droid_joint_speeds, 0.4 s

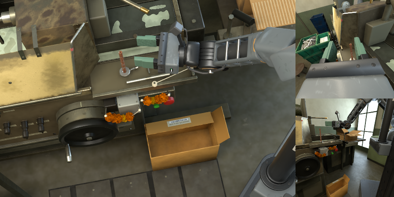R joints -88 42 102 143 60 19, 1 626 1045, -49 87 0, 87 49 1, 50. Torso joints 522. Camera -461 198 2188, 29 27 -92, 57 -82 -6

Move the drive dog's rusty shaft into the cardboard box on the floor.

[0.00, 0.04, -0.01, 0.01, 0.02, -0.02, 0.47, -0.088]
